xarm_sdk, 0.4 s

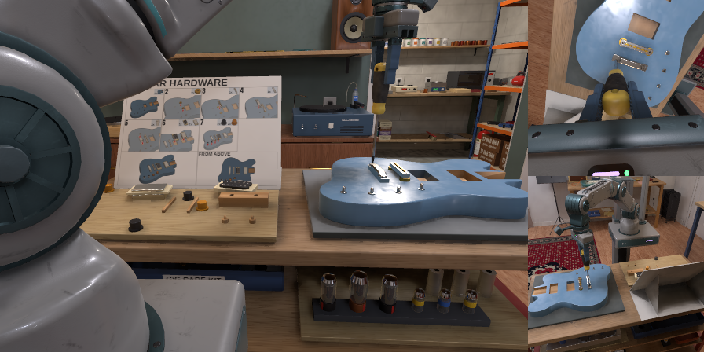R 609 -355 1119, 0 1 -100, -92 -40 0, 31. Camera -96 -152 1134, 95 7 -31, 7 -100 -2
arm.set_servo_cartesian([608.8, -355.2, 1119.3, -179.8, 0.5, -66.2])
arm.set_gripper_position(240)

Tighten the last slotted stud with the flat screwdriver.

arm.set_servo_cartesian([612.0, -352.5, 1118.2, -179.9, 0.2, -13.1])
arm.set_gripper_position(168)
